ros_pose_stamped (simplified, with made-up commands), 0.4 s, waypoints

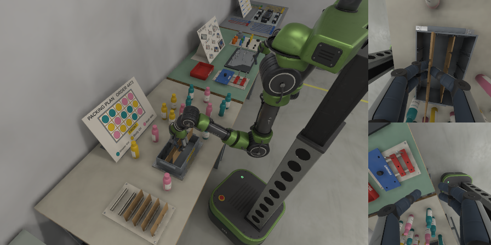R 441 -421 248, 0 0 -100, -100 -6 0, 34, tips 0 -26 145, 12 25 147, -12 25 147. L 341 425 133, -14 -1 -99, 94 32 -13, 0, tips 0 7 144, 12 -7 146, -12 -6 146. Base. Camera -145 913 1018, 48 -51 -71, -69 -72 4
right_pose: {position: {x: 0.4410, y: -0.4212, z: 0.2485}, orientation: {x: 0.728, y: -0.686, z: 0.000, w: 0.002}}
right_gripper: {position: 0.0337}
right_thumb: {thumb_x: 0.0000, thumb_y: -0.0257, thumb_z: 0.1452}
right_index: {index_x: 0.0115, index_y: 0.0251, index_z: 0.1467}
right_middle: {middle_x: -0.0115, middle_y: 0.0251, middle_z: 0.1467}
left_pose: {position: {x: 0.3413, y: 0.4250, z: 0.1335}, orientation: {x: -0.580, y: -0.812, z: 0.044, w: 0.052}}
left_gripper: {position: 0.0000}
left_thumb: {thumb_x: 0.0000, thumb_y: 0.0075, thumb_z: 0.1443}
left_index: {index_x: 0.0115, index_y: -0.0067, index_z: 0.1462}
left_middle: {middle_x: -0.0115, middle_y: -0.0064, middle_z: 0.1464}
base: {forward: 0.0000, left: 0.0000, turn_left: 0.000}

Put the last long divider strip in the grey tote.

right_pose: {position: {x: 0.4412, y: -0.4211, z: 0.2485}, orientation: {x: 0.728, y: -0.686, z: 0.000, w: 0.003}}
right_gripper: {position: 0.0342}
right_thumb: {thumb_x: 0.0000, thumb_y: -0.0260, thumb_z: 0.1453}
right_index: {index_x: 0.0115, index_y: 0.0262, index_z: 0.1468}
right_middle: {middle_x: -0.0115, middle_y: 0.0262, middle_z: 0.1468}
left_pose: {position: {x: 0.3397, y: 0.4278, z: 0.1133}, orientation: {x: -0.581, y: -0.811, z: 0.052, w: 0.038}}
left_gripper: {position: 0.0003}
left_thumb: {thumb_x: 0.0000, thumb_y: -0.0109, thumb_z: 0.1341}
left_index: {index_x: 0.0115, index_y: 0.0082, index_z: 0.1389}
left_middle: {middle_x: -0.0115, middle_y: 0.0105, middle_z: 0.1376}
base: {forward: 0.0000, left: -0.0002, turn_left: 0.000}
